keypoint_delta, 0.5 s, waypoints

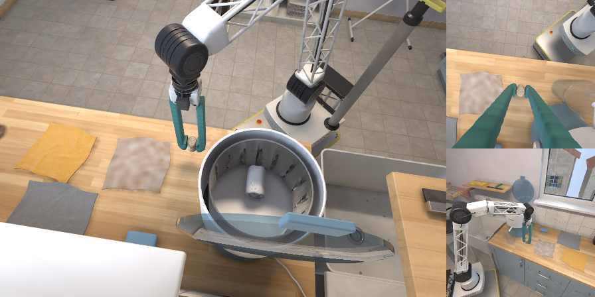R -72 806 455, 0 100 0, 99 0 -14, 33. Camera 913, 5 88 47, 100 -5 0

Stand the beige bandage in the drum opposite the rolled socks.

R521325480500499494489501495
